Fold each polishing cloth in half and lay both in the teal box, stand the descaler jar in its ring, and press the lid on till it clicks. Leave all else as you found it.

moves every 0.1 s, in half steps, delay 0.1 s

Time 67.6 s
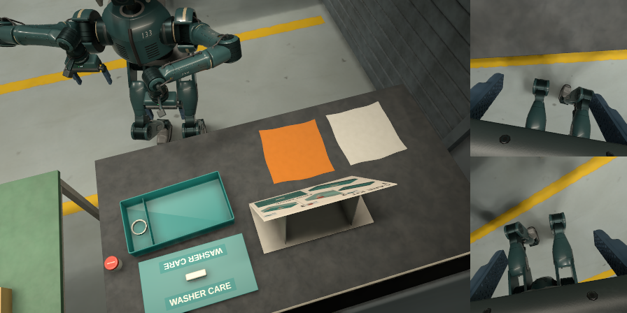C562 R354751464499600500400499502110e284708487 L425764431500600500400500503110e487720474

hold
R500496500 L500496500
R500486500e500484500 L500484500e500484500
R500470500e500468500 L500470500e500468500
R500456500e500456500 L500456500e500456500
R500446500e502454501 L500448500e499454502
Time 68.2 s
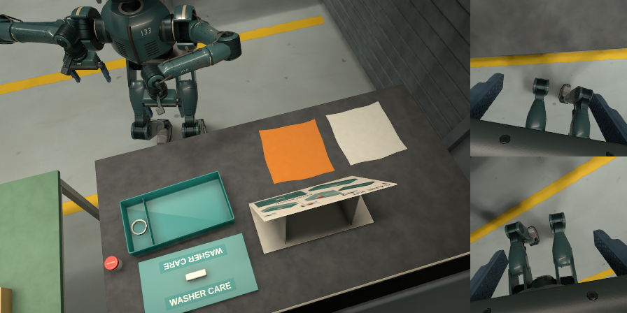C562 R354746464499600500400499502110e284705487 L425760431500600500400500503110e487717474

R500450500e502456501 L500448500e497456500
R500456500e500460500 L500456500e500460500
R500460500e500460500 L500460500e500460500
R500460500e500460500 L500460500e500460500
R500460500e500460500 L500460500e500460500
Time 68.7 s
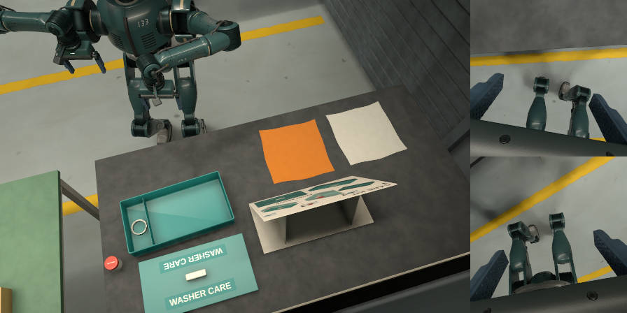C562 R354734464499600500400499502110e284694487 L425747431500600500400500503110e487706474

R500462500e498460499 L500462500e500460500
R500460500e500458500 L500460500e500458500
R500458500e500458500 L500458500e500458500
R500460500e500458500 L500460500e500458500
R500472500e497462498 L500472500e501462498
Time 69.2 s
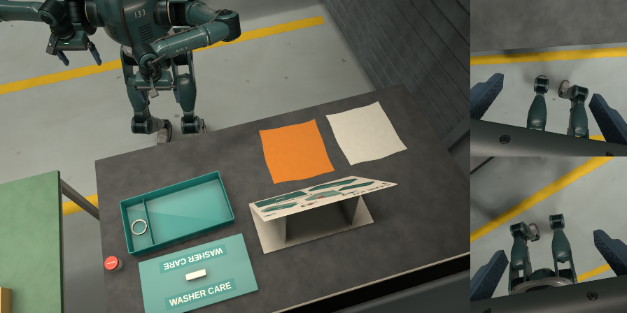C562 R353723464499600500400499502110e284683488 L425736431500600500400500503110e487695474

R500488500 L500488500
hold
hold
hold
hold
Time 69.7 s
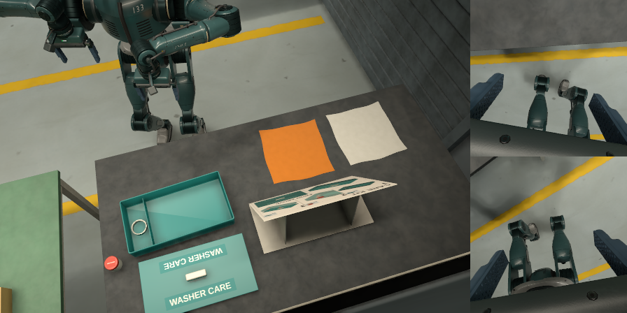C562 R354721464499600500400499502110e284679487 L425734431500600500400500503110e487691474

hold
B502502503
B507507508
B513513516
B519518522
B524523528
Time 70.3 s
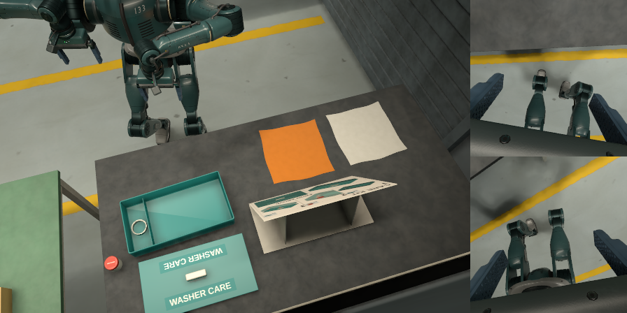C562 R357721461499600500400499500110e288678482 L430734429500600500400500500110e491690473

B528528534
B531532539
B534535543
B536538545
B538540547
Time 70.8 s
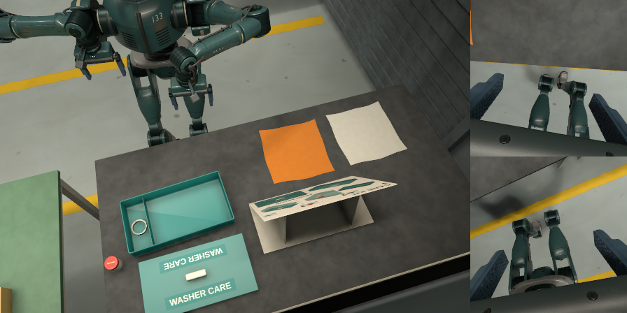C562 R383721443499600500401499487110e311678456 L460734421500600500401500488110e514690472

B539540548
B539540548
B537539547
B536537545
B533534541
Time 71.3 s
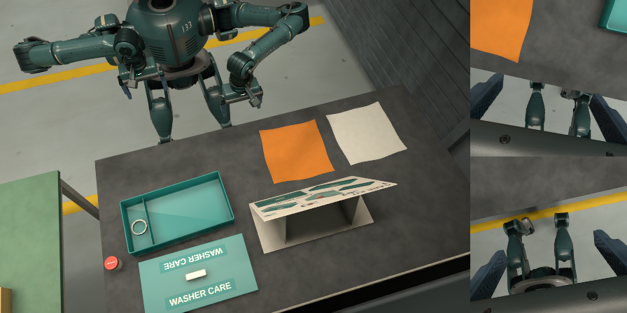C562 R422721424499600500404499470110e349678425 L501734415500600500404500471110e546690475

B530531537
B526527533
B522522528
B518517521
B512512514
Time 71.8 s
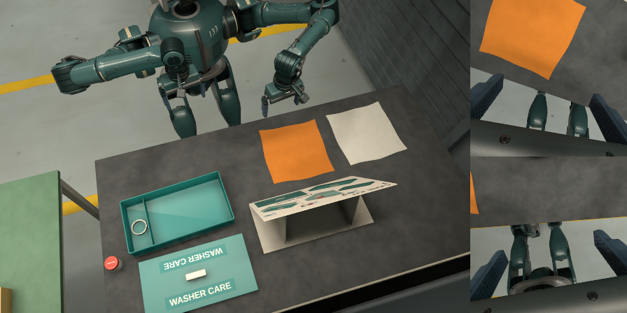C562 R453721415499600500409499458110e380678406 L533734417500600500409500459110e569690482

B506506507
hold
hold
R498500499
hold
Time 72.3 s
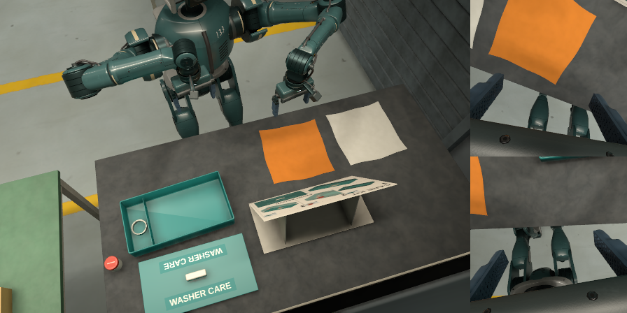C562 R460721414499600500410499456110e387678402 L539734417500600500410500456110e574690483

hold
hold
R500502500 L500500500
R508508499500508500500 L504506501500508500500
R518518498500516500494 L512514501500516500494
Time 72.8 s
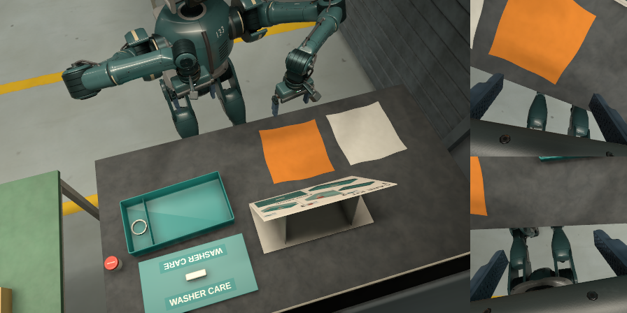C562 R460721414499600500410499456110e387679402 L539734417500600500410500457110e574690483

R531528498500524500500 L517524500500524500500
R542538496500532500490 L522530501500532500489
R545542496500536500500 L526534501500536500500
R547544497500538500496 L526534501500538500496
R547544497500538500500e544494497 L526534501500538500500
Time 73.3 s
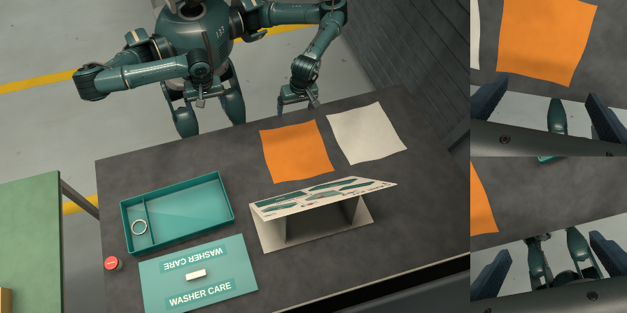C562 R469730413499600500402499481095e395678401 L544741417500600500402500481095e576695485

R547544497501538498495 L526534501500538500496
R546542494500536497500 L526534501500536500500
R545542496500536500496 L524534500500536500495
R545542496500536500500 L524534500500538500500e509514511
R547544497500538500496 L526534501500538500496
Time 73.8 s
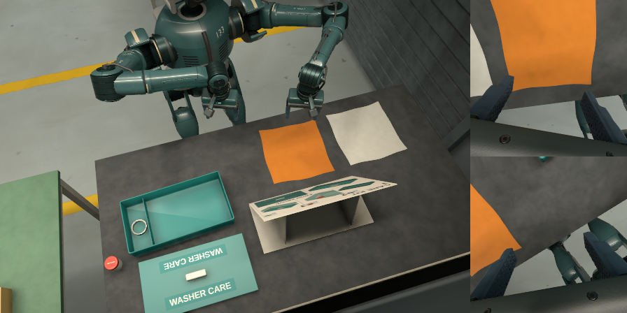C562 R481741412499600500401499515086e407678400 L550750418500600500401500515086e579701487

R547544497498538499500 L526532501500536500500
R547544497501536498495 L525534503500536500496
R547542497501536498500 L526534501500536500500
R545542496500538500496 L526534501500538500495
R545542496498538499500e551508507 L526534501500538500500
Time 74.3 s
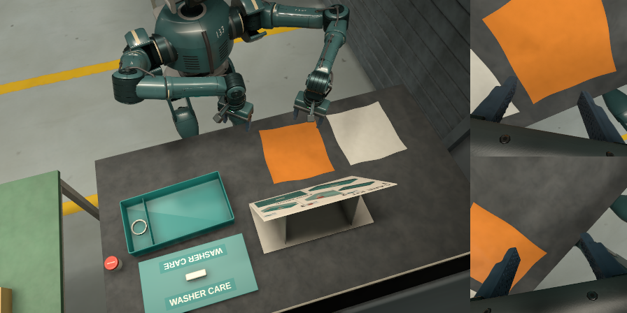C562 R493752411499600501412499547073e420681399 L557759418499600500411499547074e581706490

R546544494498536499496e550510509 L525534503498538499496
R547544497500536500500e550514509 L525534503500536500500
R547544497500536500495 L524534500500536500496
R547542497501538498500 L526534499500538500500
R545542496501538498496 L526534501500538500495
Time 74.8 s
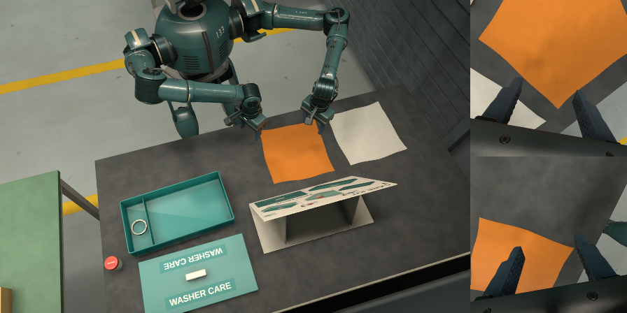C562 R505764410499600500432499573064e434684402 L564768419499600500432500573065e583710492

R545542496498538499500 L526532501500538500500
R547544497498536499496 L526534501500536500496e502508504
R547544497500536500500 L523534502498536499500
R545542496500536500495 L525534503498536499496
R545542496500536500500 L526532501500538500500
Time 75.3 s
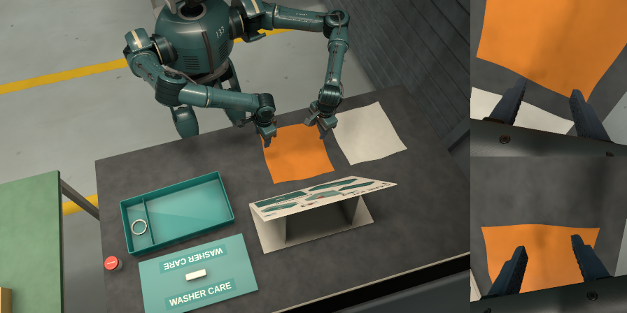C562 R517775409499600500460499592052e446692405 L570776419500600500460500592052e583714493

R542540496500534500500 L524530500500536500500
R535532496500528497500 L517526500500528500500
R524522498498520499500 L513518502501520498500
R513512499498510499500 L507508500
R504504501500504500500 L503502500500504500497
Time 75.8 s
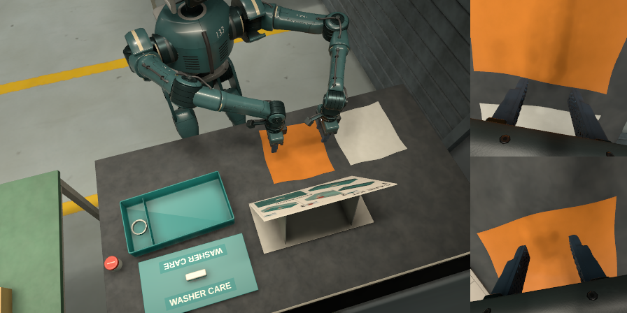C562 R526783408500600500484500599051e456700409 L575783419500600500484500599052e584717494

L500500500500500500497
L500500500
hold
hold
R501514498 L501516498
R501532496 L501532496
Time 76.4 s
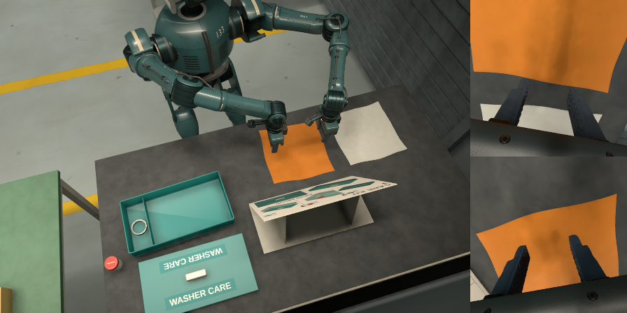C562 R526783408500600500485500599051e457701409 L576783419500600500485500599049e584717493

R501554496e501550488 L502552497
R502564494e501560488 L504562495
R501564496 L504564495
R501552496 L502552497e495518489
R500538500e501538496 L500538500e497510493
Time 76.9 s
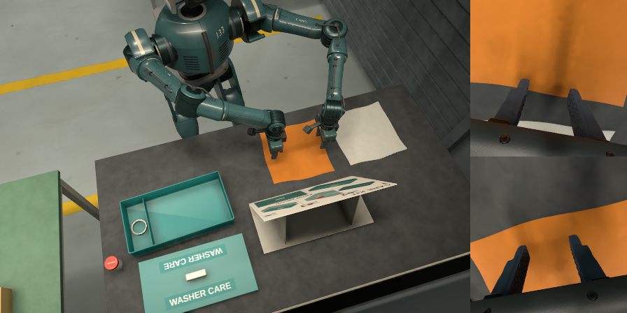C562 R526796407500600500485500599051e458712408 L576796418500600501484499599049e583723491

R500528500 L500524500
L500514500
L500506500
R500506497500500500497
hold
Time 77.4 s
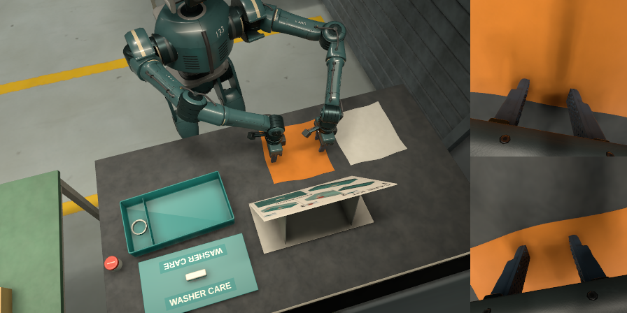C562 R526802407500600500485500599051e458717407 L576801418500600500484500599049e582724490

hold
hold
hold
R500506500500498500490 L500506500500500500490
R500506500500498500490 L500504500500498500490
R500506500500496500490 L500504500502496501490
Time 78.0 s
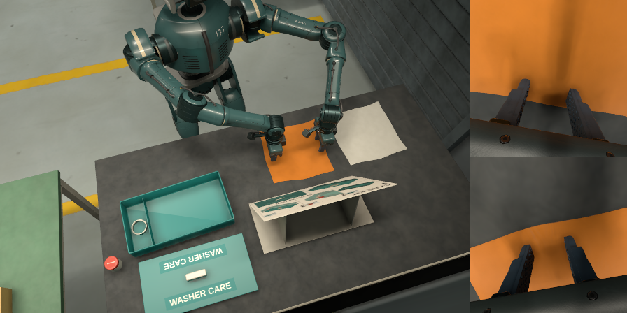C562 R527802407500600500484500599039e458717407 L576801418501600500484500599043e583724490

R498506499500496500490 L500504500502496501490
R498506499500496500490 L500504500500496500490
R498506499500496500490 L502504501500496500490
R500506500500496500490 L502504501502496501490
R500506500502498501490 L502504501502496501490
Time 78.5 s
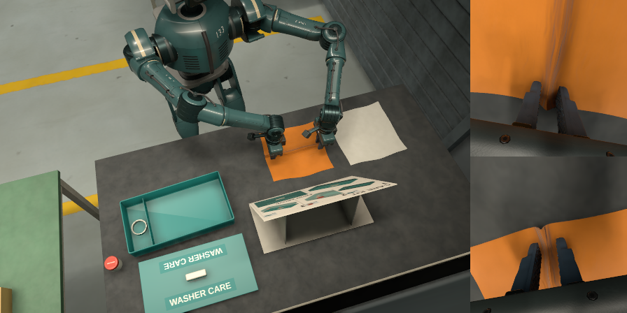C562 R526802407500600500481500598016e458717407 L576801418500600500481500598019e582724490

R500506500502498501494 L502504501500496500491
R499506502500496500494 L500504503500496500494
R499506502500496500500 L500504503500496500495
R499506502500496500500
R499506502502496501500 L502504501502498501500
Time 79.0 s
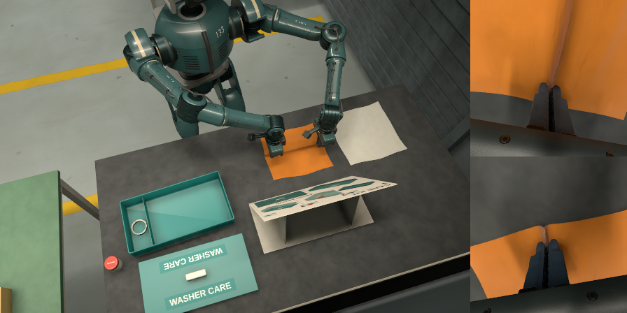C562 R527802407500600500478500598002e458717407 L576801418500600500478500598003e583724490

R499504502 L502504501502498501500
R499502502500500500500 L502500501
R499496502500504500500 L502496501500502500500
R499484502 L502484501500504500500
R499474502 L500474500
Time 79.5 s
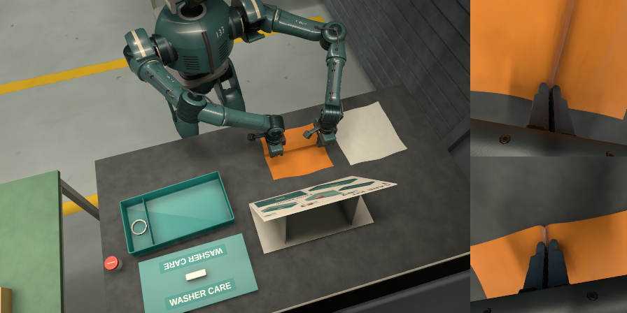C562 R526801407500600500478500598002e458717407 L576801418500600500478500598003e583724490

R500480500 L500478500
L500492500
R500500500
hold
R498496499 L500496500
R498478499 L500478500
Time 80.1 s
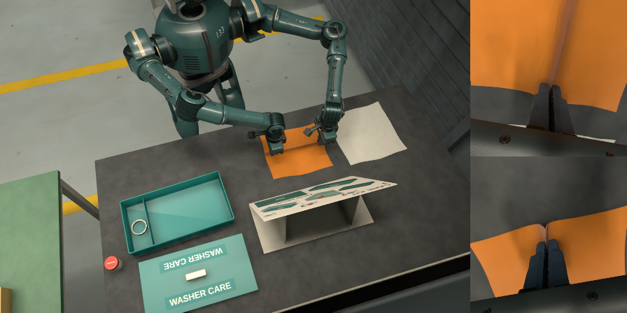C562 R527798407500600500479500598002e457715407 L576797418500600500479500598003e583723491

R500456500 L500456500
R500432500 L500432500
R498416499 L500416500e501460506
R493408493 L494408495500498500500
R483410486497498500500 L484408488498498499500
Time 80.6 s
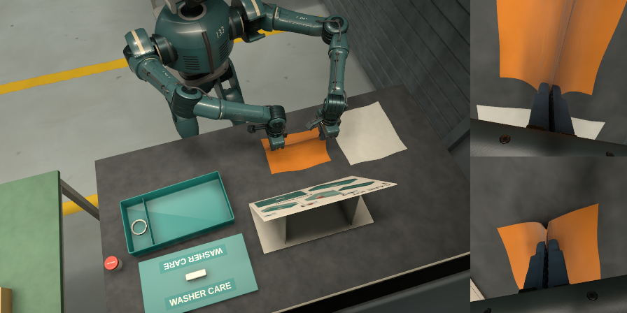C562 R526785407500600500479500598002e455707406 L576784418500600500479500598003e583718492

R466418468496496499500 L464420474497496498500
R448432453492494497500 L445434463492494497500
R431452438491492496500 L426452452491492496500
R423470432490492497500 L418468446491492496500e476480451
R419480427490490497500 L413478442490492497500e471480445
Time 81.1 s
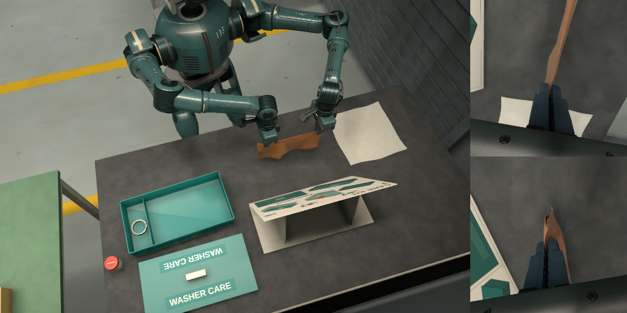C562 R516766398503600495475506597002e442695401 L566765411502600495475505597003e581710487

R419482424488490496500 L413482440488490496500e467480444
R418482426488490496500 L413482442488490496500
R416480425488492496500 L412480441488490496500
R418480426490492497500e414488492 L413480442488492496500
R418480426490492497500e418490498 L413480442488492496500
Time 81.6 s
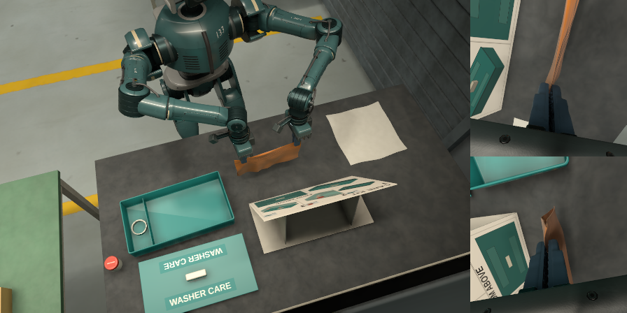C562 R495760378507599485467516593002e419690395 L543760396507599486467516593003e572706472

R418480426487490498500 L413480442488490496500
R418480426487490498500 L412480441488490496500
R418480426488492496500 L412480441486490495500e428480446
R418480426488492496500 L413480442486492495500
R419478427488490496500 L415480444488492496500
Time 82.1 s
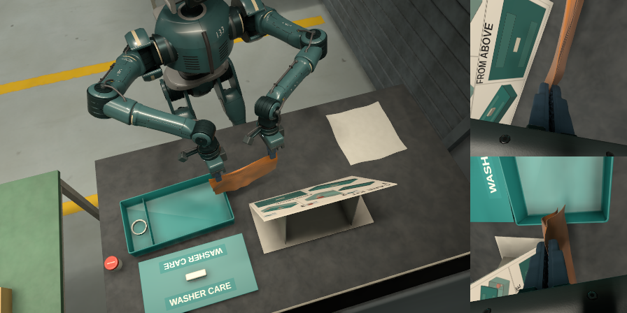C562 R474755359512596476460527588002e397690394 L520755380512596476460526588003e556702456

R423480429488490496500 L418482446490492497500
R438484443490494497500 L436486456491492496500
R455490460493496500500e469502509 L455490470492494497500
R478494479 L479494485
hold
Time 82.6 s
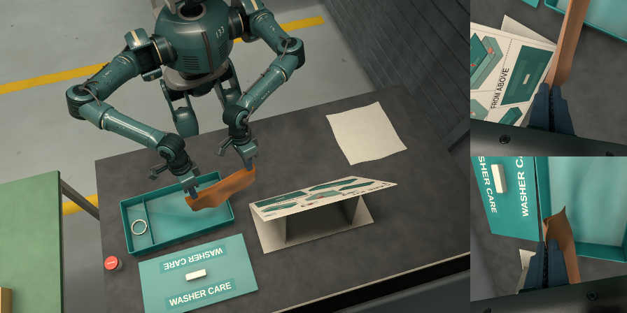C562 R457751343517593469455535582002e382693396 L502751368517594469455535582003e537701446

L503500500
hold
hold
hold
B502497492
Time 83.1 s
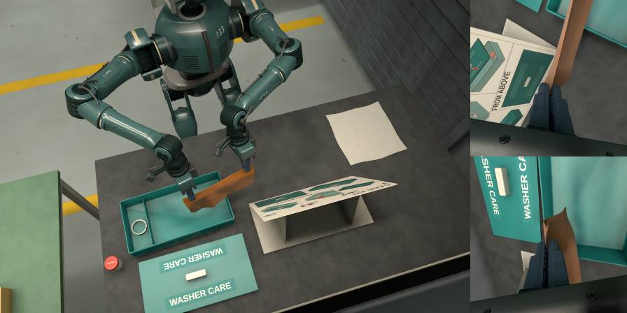C562 R456751343517593469455536582002e382693397 L501750367517593469455536582003e536701445

B506492475
B511485457
B513482447
B513482449
B510486460
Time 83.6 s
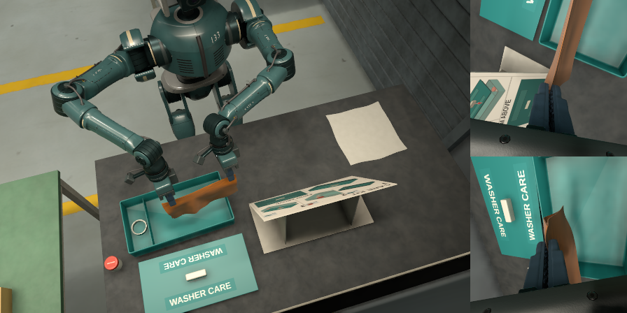C562 R437751338513593467464536586002e369693399 L484750357514593467464536586003e527701431

B505493479
hold
hold
hold
hold
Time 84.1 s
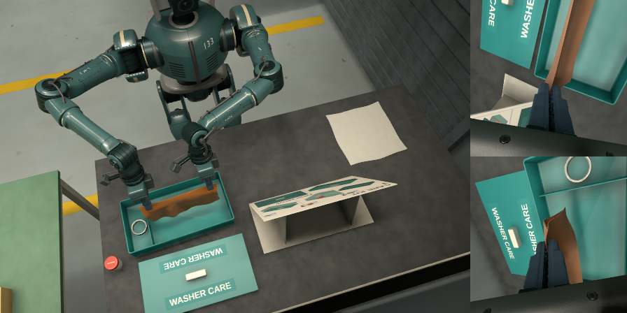C562 R423751336511593466470536589002e359693402 L471750352511593466470536589003e519701422

hold
hold
hold
L500500500
hold
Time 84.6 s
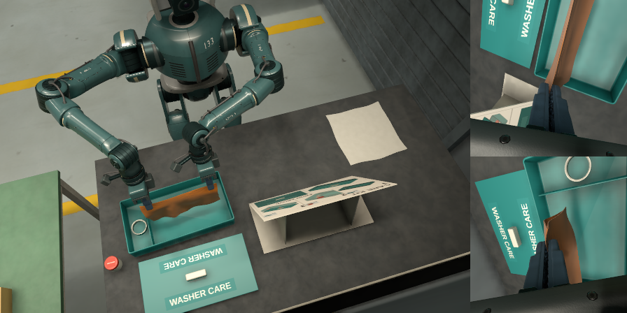C562 R423751335511593466470536589002e359693402 L471750352511593466470536589003e520701422

R500500500
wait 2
R505518486496500499500 L505518486497500498500
R510536473492500497500 L511538471492500497500
R514560456488500496500 L514562456488500496500
R516574450486500495500 L518574451486500495500
